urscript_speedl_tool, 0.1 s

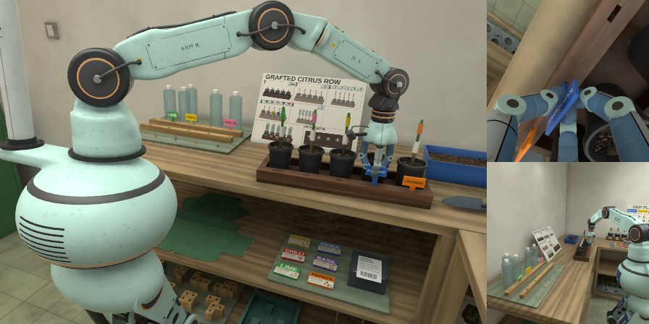R 380 390 875, 2 100 -1, 28 0 96, 0, tips 0 -10 146, 5 4 144, -5 4 145. Base. Camera 474, 1 39 92, 100 -2 0

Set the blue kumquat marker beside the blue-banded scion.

speedl(in_tool([0.000, 0.001, 0.023, 0.00, 0.00, 0.00]), a=5)
rq_move(221)
set_thumb([0.000, 0.000, 0.000])
set_index([0.000, 0.000, 0.000])
set_middle([0.000, 0.000, 0.000])
set_base([0.000, 0.000, 0.00])
